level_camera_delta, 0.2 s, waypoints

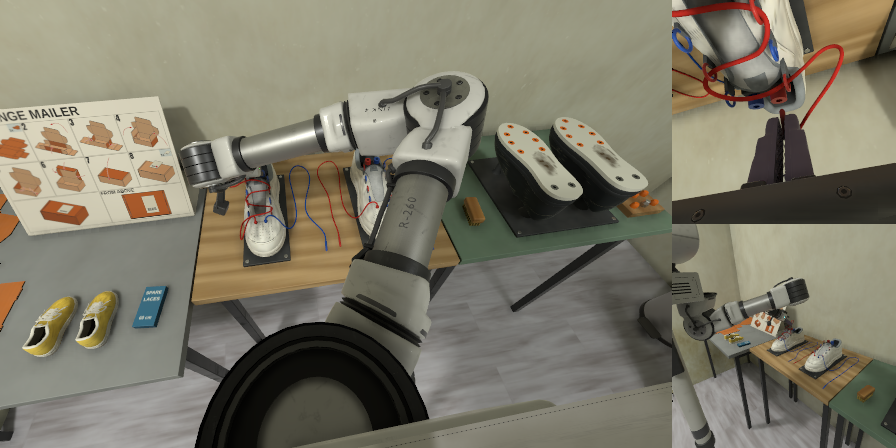R -213 462 514, -1 67 74, -100 1 -2, 4. Base. Head -9 54. Camera 619, 0 80 59, 100 0 0

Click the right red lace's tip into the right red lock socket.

R501504500499499500496 B500500500
